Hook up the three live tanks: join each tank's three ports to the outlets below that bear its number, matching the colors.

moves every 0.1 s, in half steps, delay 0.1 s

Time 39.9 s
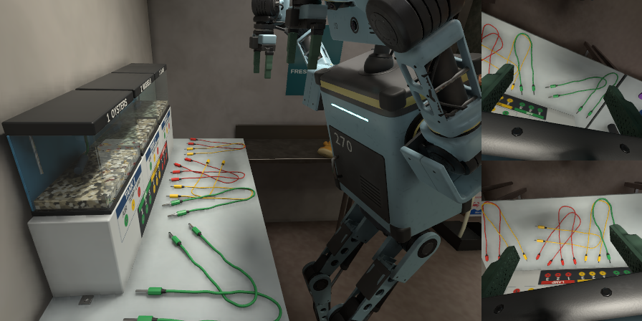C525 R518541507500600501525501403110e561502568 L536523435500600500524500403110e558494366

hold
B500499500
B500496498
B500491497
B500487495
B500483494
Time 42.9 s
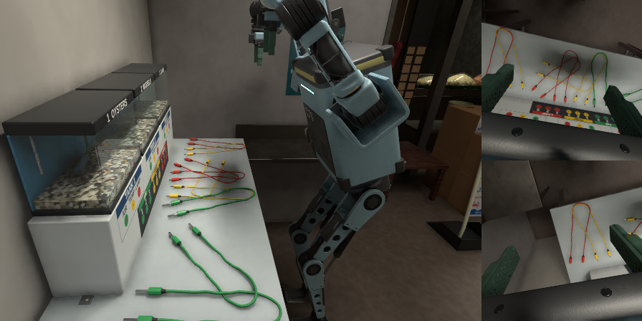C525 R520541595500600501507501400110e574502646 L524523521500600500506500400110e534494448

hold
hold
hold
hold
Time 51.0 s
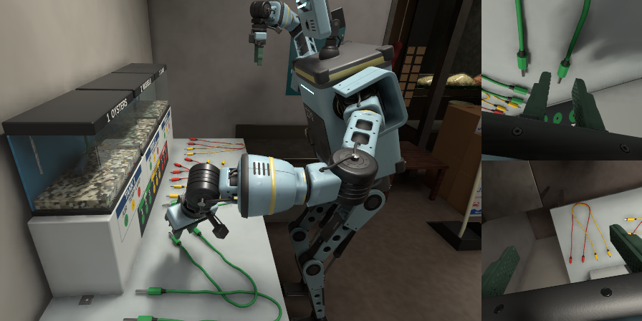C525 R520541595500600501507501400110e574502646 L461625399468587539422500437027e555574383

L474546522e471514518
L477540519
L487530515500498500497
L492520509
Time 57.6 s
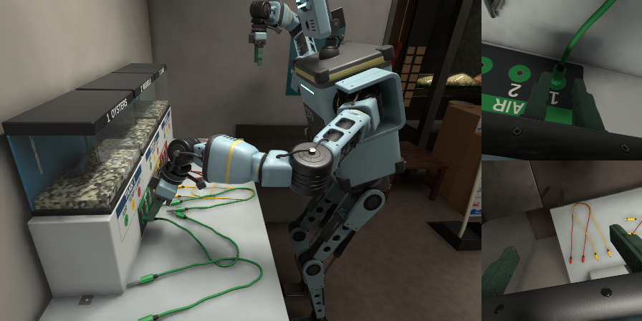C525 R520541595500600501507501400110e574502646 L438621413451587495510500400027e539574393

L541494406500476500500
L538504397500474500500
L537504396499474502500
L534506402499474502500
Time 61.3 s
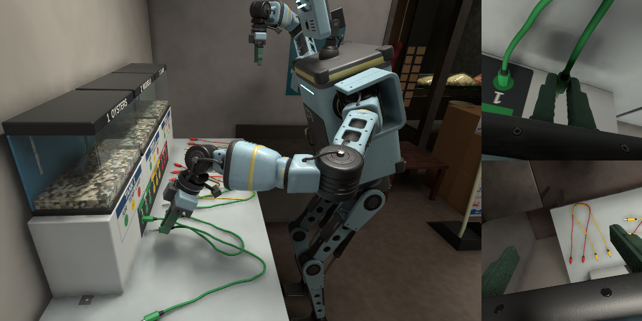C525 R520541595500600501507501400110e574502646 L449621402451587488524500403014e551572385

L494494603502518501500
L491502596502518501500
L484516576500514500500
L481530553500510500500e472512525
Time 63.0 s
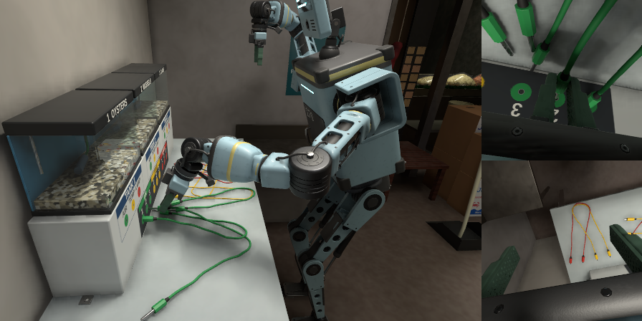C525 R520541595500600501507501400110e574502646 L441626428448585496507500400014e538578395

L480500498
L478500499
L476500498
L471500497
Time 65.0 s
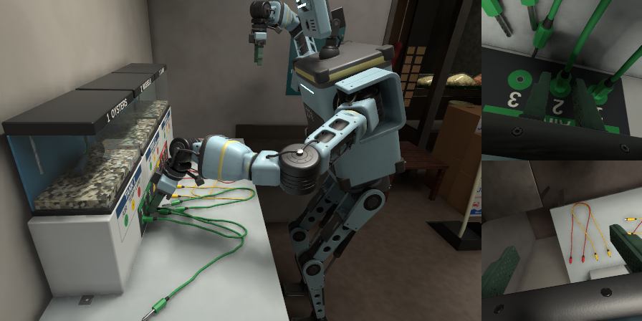C525 R520541595500600501506501400110e574502646 L434625428448585497507500400027e534578400

L559454506499510509500
L573460510500516516500
L582474515501522519500
L578486517502524520500
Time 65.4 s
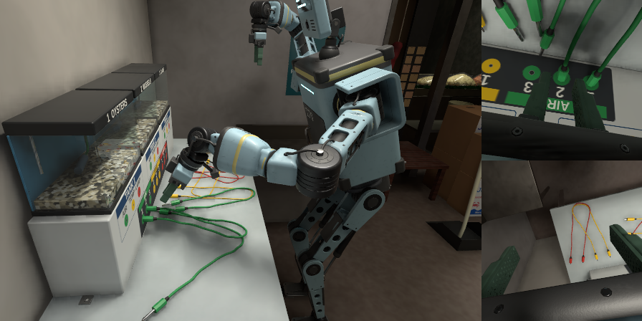C525 R520541595500600501507501400110e574502646 L445616429442581500499500400027e544574390

L563492515502522520500
L534506513502516513500
L508518509501510505500
L497516505
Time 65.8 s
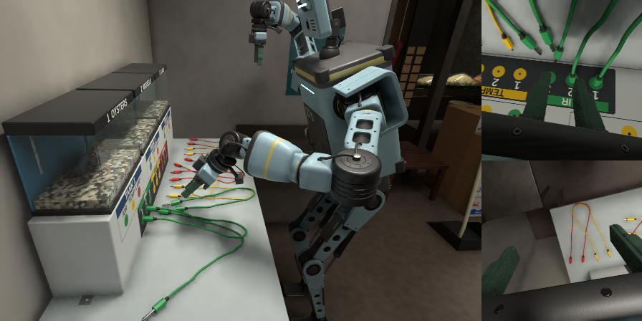C525 R521541595500600501507501400110e574502646 L459614433432573511484500401027e559573381

hold
hold
hold
L493514500500496500496
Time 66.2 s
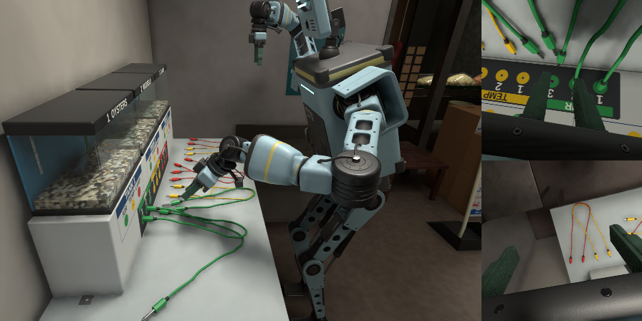C525 R520541595500600501507501400110e574502646 L458616433432572512482500402027e559574381

L483532502500494500487
L477550503500490500500e478522515
L473560503499488502500e475528520
L469554505
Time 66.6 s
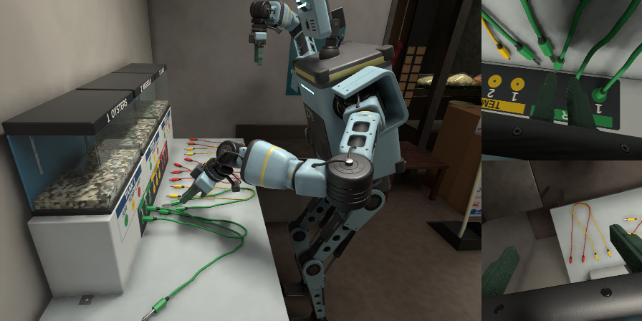C525 R520541595500600501507501400110e574502646 L455623433432572509487500401014e556577384

L467542504500496500500
L471534502500498500500
L476528502500500500524
L487514499
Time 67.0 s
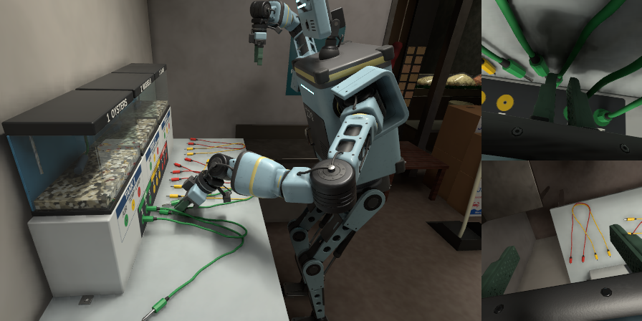C525 R520541595500600501507501400110e574502646 L448633434431572506491500400015e550583389

L496504500
hold
L498500499500500500490
L493500500
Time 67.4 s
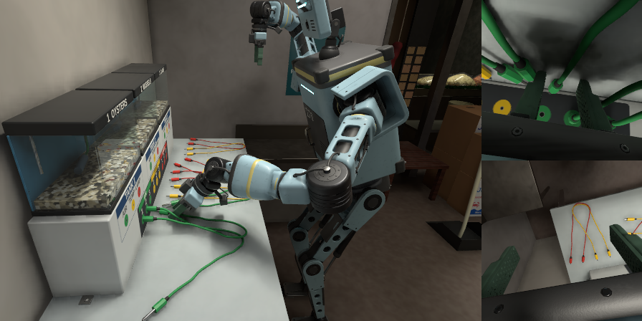C525 R520541595500600501507501400110e574502646 L447634435431572506491500400038e549584390

L485500503500500500490
L478500506
L477500508
L481502505
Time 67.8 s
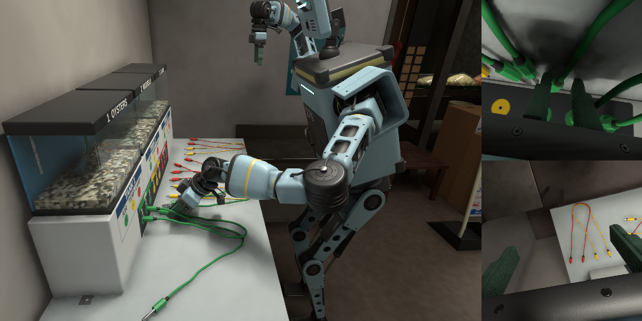C525 R520541595500600501507501400110e574502646 L444634435431572506491500400024e547584391

L484502504500500500497
L487500502
L492500502
hold
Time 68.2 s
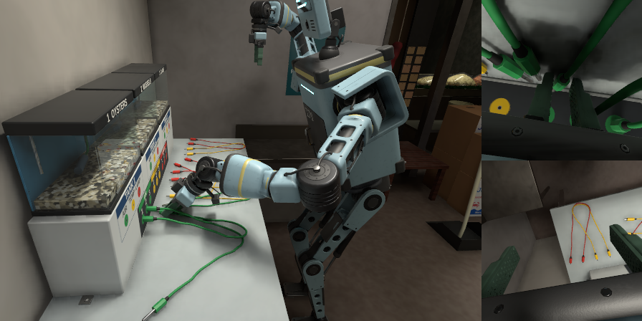C525 R520541595500600501507501400110e574502646 L440635436431572506491500400021e544585394

L499500502
L500500500500500500479
hold
L498500499
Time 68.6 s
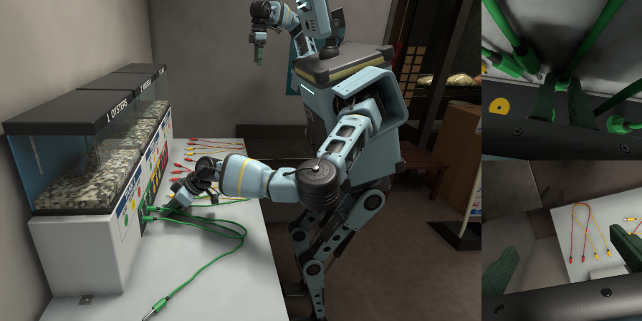C525 R520541595500600501507501400110e574502646 L440635436431572506491500400015e544585394

hold
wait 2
L507486500
L516470500
L529450494
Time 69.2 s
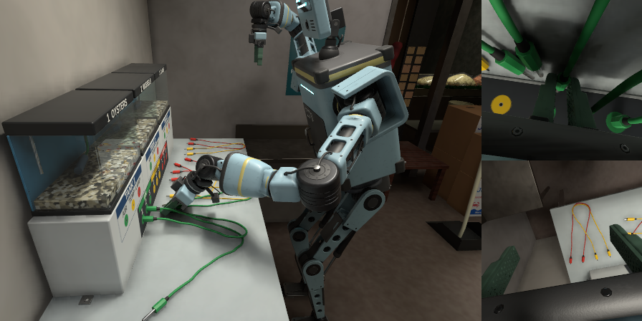C525 R520541595500600501507501400110e574502646 L441633436431572506491500400015e545585393

L537436484502498501500e531464467
L535432460502496501500e535456463
L527438437500494500500
L517450418498492499500
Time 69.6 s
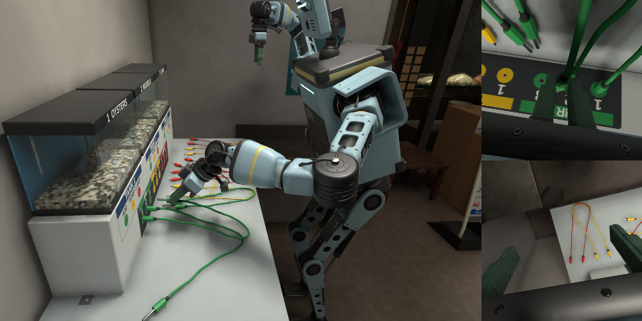C525 R520541595500600501507501400110e574502646 L448619430430571505493500400015e551578387

L507460407500492500500
L505466404500492500500
L504466401500492500500
L505466404500490500500
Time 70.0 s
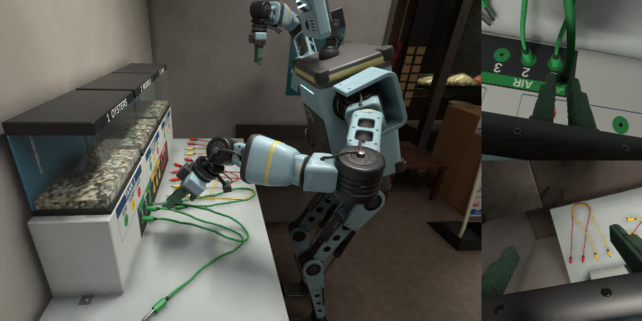C525 R520541595500600501507501400110e574502646 L450610410430572501499500400015e559571380

L504466405500490500500
L501472415500492500500
L496480426500494500500
L490496450498496499500e497494501
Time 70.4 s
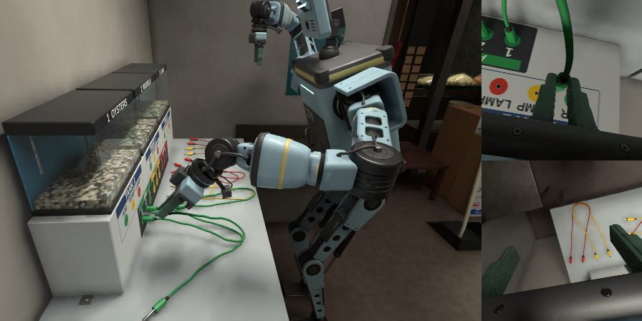C525 R520541595500600501507501400110e574502646 L450604390430571497505500400015e565567378

L484508472e488500505
L488510489500498500500e491502504
hold
L500500500
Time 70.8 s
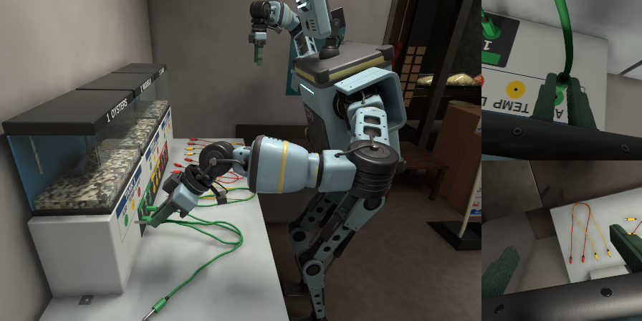C525 R520541595500600501507501400110e574502646 L448605385430572495507500400015e563566378

hold
hold
L493496500500500496500
L487490499500500493500
L484490500
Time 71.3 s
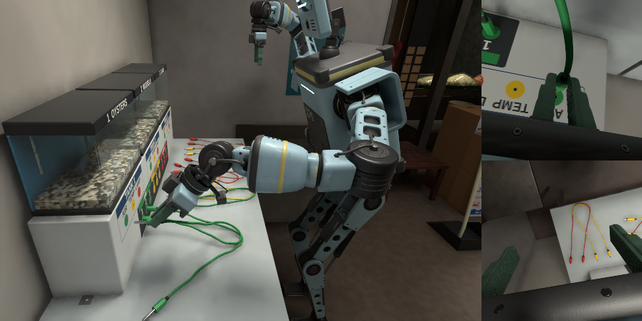C525 R520541595500600501507501400110e574502646 L447604385432573495507500400015e561566379

L482494499500500496500
L482498499
L483498497
L482500499
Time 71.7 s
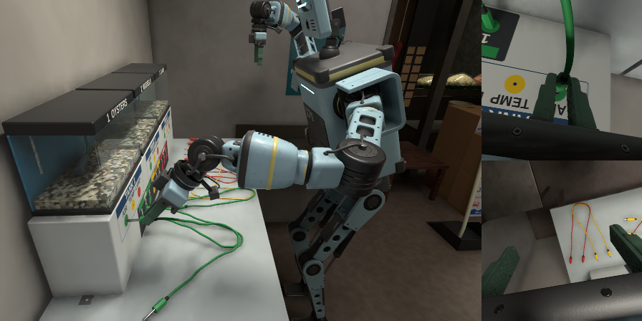C525 R520541595500600501507501400110e574502646 L444603385434575495507500400015e557567381

L478500499
L478500499
L476502498
L470502496
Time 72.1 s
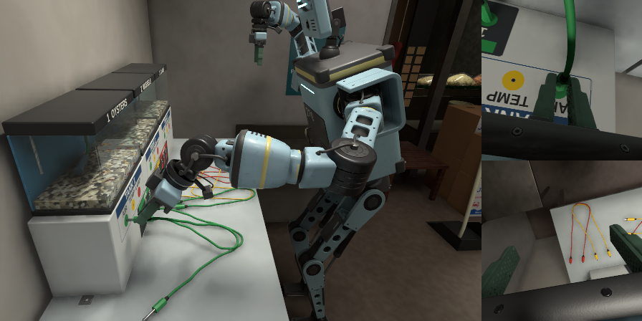C525 R521541595500600501507501400110e574502646 L440603384435576495507500400015e552568383

L467502497
L463500497
L456500496499500506500
L458500497
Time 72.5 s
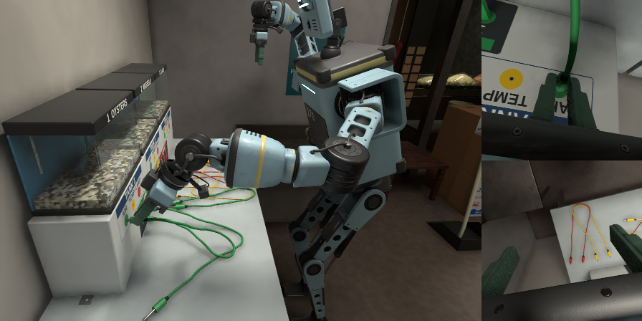C525 R522541595500600501507501400110e574502646 L438603384436577496507500400015e550568385

L469500498
L487500499
L500500500
L502498501
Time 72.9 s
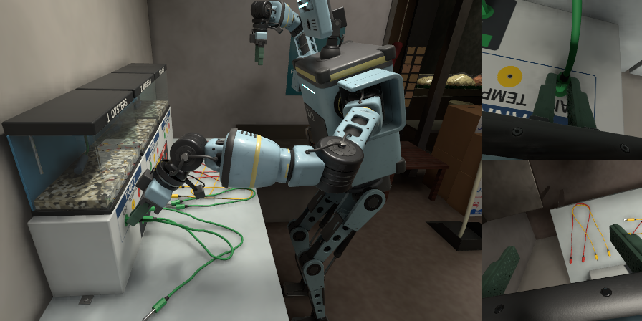C525 R521541595500600501506501400110e575502646 L436603384436576496507500400015e548568386

hold
hold
L499498502501500503512
hold
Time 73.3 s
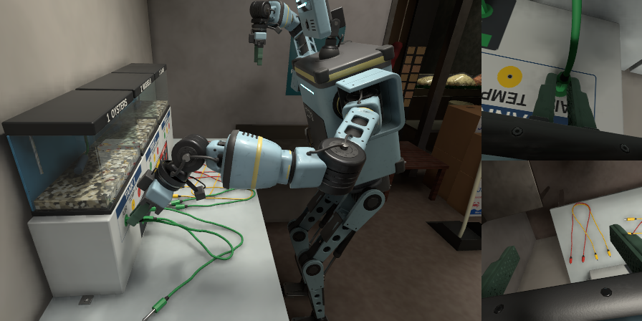C525 R520541595500600501506501400110e574502646 L436603384434575495507500400015e550568385

hold
hold
L503500499
L512488503
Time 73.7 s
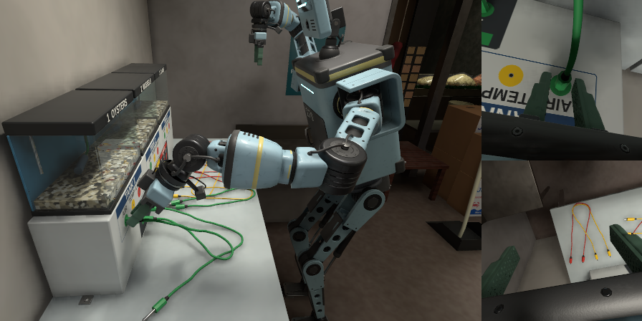C525 R520541595500600501506501400110e575502646 L436603384434575495507500400027e550568385

L524476507
L536466530501496498500
L544466556500492496500e525480484
L539478580500490493500e508484493
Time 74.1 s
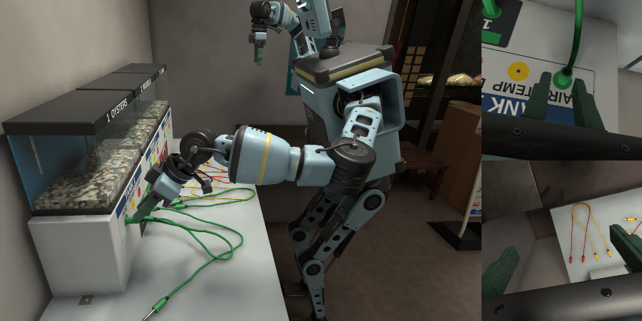C525 R520541594500600501507501400110e574502646 L441598387434575495508500400027e554566382

L530496596501488491500
L523504604502486492500
L522508603502486492500
L522510605502486489500
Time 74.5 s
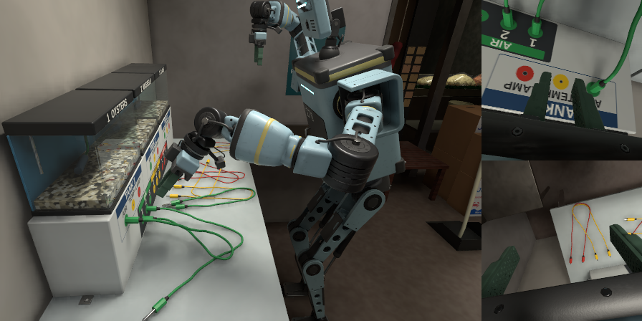C525 R520541595500600501506501400110e574502646 L449596406439578489517500401027e553565382

L521516604503486490500e450508531
L515532599502486492500e449512536
L510546591502486492500
L505558588502488492500
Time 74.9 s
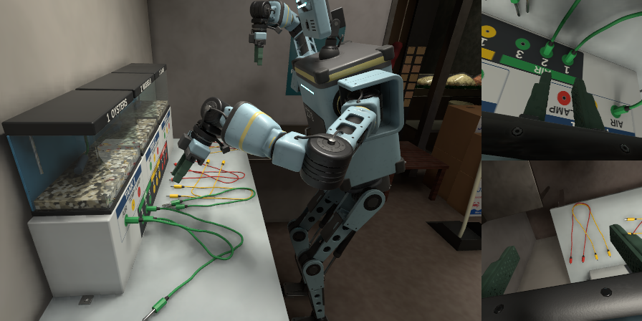C525 R520541595500600501507501400110e574502646 L453600429446582484528500404027e543568389

L500564583501488494500
L499566578503490495500
L496564567503492495500
L491552539502494497500
